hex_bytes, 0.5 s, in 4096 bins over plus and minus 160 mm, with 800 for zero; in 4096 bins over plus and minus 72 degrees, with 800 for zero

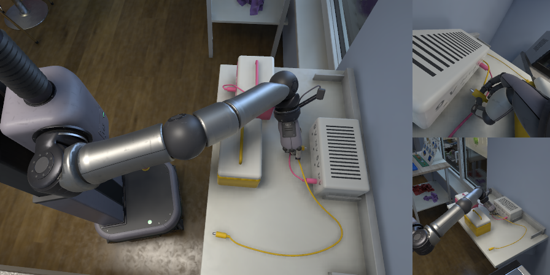R 229 721 294, 35 94 -3, -10 0 -99, 2, tips 14 29 89, 15 48 91, 6 38 52, -8 36 47. Base. Camera 746, -4 91 42, 100 4 0

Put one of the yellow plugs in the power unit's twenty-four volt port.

8EB7EE84E7F37EF829FFF800800800800800800800800800800800800800800800
